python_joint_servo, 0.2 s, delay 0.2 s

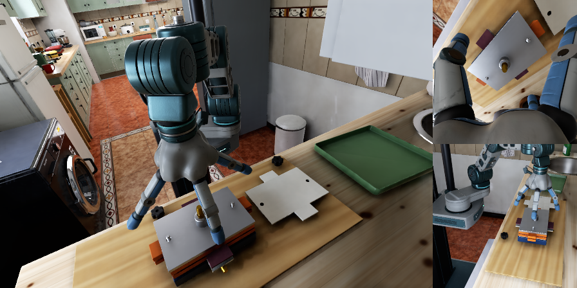R joints -55 90 30 60 7 90 -43, 516 -128 158, 0 0 -100, 100 2 0, 160, tips 0 -93 157, 123 0 139, 0 93 157, -124 0 138. Torso joints 587. Base. Camera 798 -184 484, -76 31 -58, 45 89 -11
arm.servo_j([-0.960, 1.572, 0.519, 1.053, 0.126, 1.572, -0.753])
arm.gripper.move(0.160)
arm.move_thumb(0.000, -0.093, 0.157)
arm.move_index(0.123, 0.000, 0.139)
arm.move_middle(0.000, 0.093, 0.157)
arm.move_ring(-0.124, 0.000, 0.138)
torso.move(0.587)
base.move(0.000, 0.000, 0.000)

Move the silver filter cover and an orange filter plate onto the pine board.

arm.servo_j([-1.054, 1.683, 0.584, 1.050, 0.008, 1.510, -0.653])
arm.gripper.move(0.139)
arm.move_thumb(0.000, -0.080, 0.159)
arm.move_index(0.124, 0.000, 0.138)
arm.move_middle(0.000, 0.079, 0.159)
arm.move_ring(-0.123, 0.000, 0.139)
